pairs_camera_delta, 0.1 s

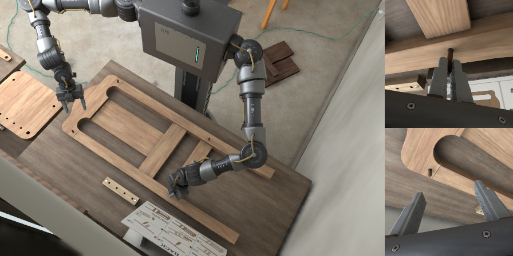R -545 -91 1506, 0 69 72, 98 -16 15, 70. L -98 302 1478, -37 52 77, 46 82 -33, 7. Base. Camera 1551, 7 -41 -91

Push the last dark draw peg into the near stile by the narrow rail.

R: position x=+0 y=+0 z=+0 rotation rx=+0.0 ry=+0.0 rz=+0.0 | L: position x=-2 y=+8 z=+17 rotation rx=-0.1 ry=+0.0 rz=+0.0 grip=-7 | base forward=+0 left=+0 turn_left=+0.0
